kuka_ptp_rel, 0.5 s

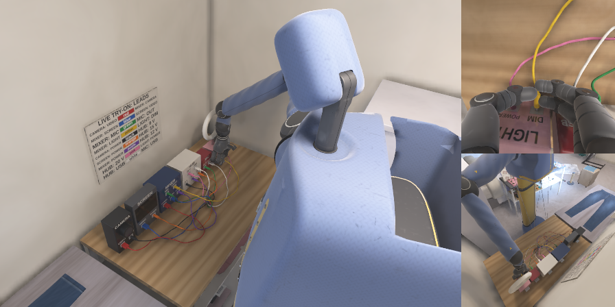R joints 52 82 -92 78 -46 -5 14, 509 -901 35, 6 -14 -99, 30 95 -11, 0, tips 0 -13 159, 15 4 160, -15 12 161. Torso joints 914. Base. Camera 96 514 1234, 19 -76 -61, -96 -28 4

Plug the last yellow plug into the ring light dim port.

PTP_REL {A1 0.36, A2 -1.01, A3 0.38, A4 -1.75, A5 -0.72, A6 0.47, A7 -0.60}
SET_thumb({thumb_x 0.0, thumb_y 9.3, thumb_z -8.1})
SET_index({index_x 0.0, index_y -7.3, index_z -6.2})
SET_middle({middle_x 0.0, middle_y -8.0, middle_z -6.1})
